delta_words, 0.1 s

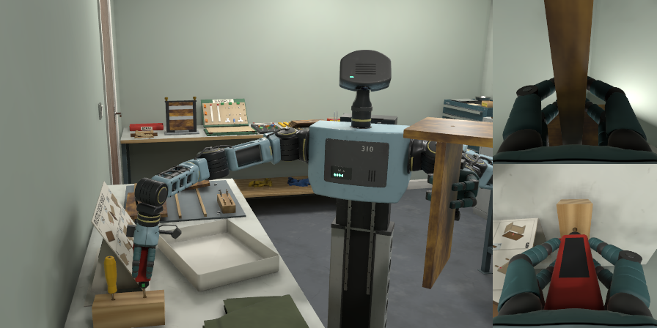R -284 603 1227, -15 99 -3, 14 0 -99, 37, tips 19 -27 130, 19 26 130, -19 27 130, -19 -26 130. L 408 301 940, -54 0 -84, 84 0 -54, 8, tips 19 9 130, 19 -16 130, -19 -16 130, -19 9 130. Base. Camera 759, 0 24 97, 100 0 0

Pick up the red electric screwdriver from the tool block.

R up 57 away 2 tipaway 0 close 15t500508498i500484496m500485495r500516495 L up 2 away 1 tipaway 0 close 8t500470481i500547459m500546462r500456456
